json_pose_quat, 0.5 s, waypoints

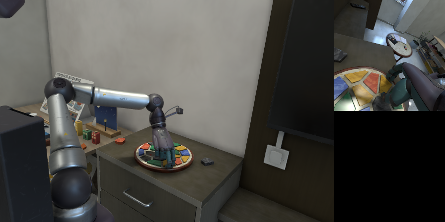R 430 -115 39, 13 2 -99, -63 -77 -10, 42, tips 16 18 125, 24 77 126, 6 73 125, -10 43 56, -22 42 51. Base. Camera -351 -512 548, 84 44 -32, 48 -87 6
{"arm": {"position": [0.430, -0.115, 0.039], "rotation": [0.032, -0.938, 0.340, -0.055], "gripper": 0.042, "thumb": [0.016, 0.018, 0.125], "index": [0.024, 0.077, 0.126], "middle": [0.006, 0.073, 0.125], "ring": [-0.010, 0.043, 0.056], "little": [-0.022, 0.042, 0.051]}, "base": [0.000, 0.000, 0.000]}

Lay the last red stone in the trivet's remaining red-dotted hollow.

{"arm": {"position": [0.498, -0.093, 0.060], "rotation": [0.026, -0.951, 0.305, -0.049], "gripper": 0.054, "thumb": [0.015, 0.013, 0.125], "index": [0.024, 0.081, 0.126], "middle": [0.006, 0.081, 0.126], "ring": [-0.010, 0.041, 0.064], "little": [-0.021, 0.038, 0.058]}}
